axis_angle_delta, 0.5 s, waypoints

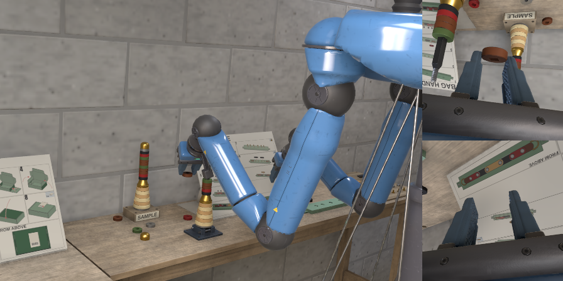R 558 -302 128, 51 -29 -81, 50 86 0, 43. L 553 175 227, 63 -34 -70, 48 88 1, 30. Base. Camera -514 1198 622, 68 -71 -20, -71 -70 8

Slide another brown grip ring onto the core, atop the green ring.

right position: 0.0 0.0 0.0
left position: -0.3 -8.1 5.7; rotation: -0.18 0.19 0.97 1.2; gripper: 2.5
base: 0.0 0.0 0.0
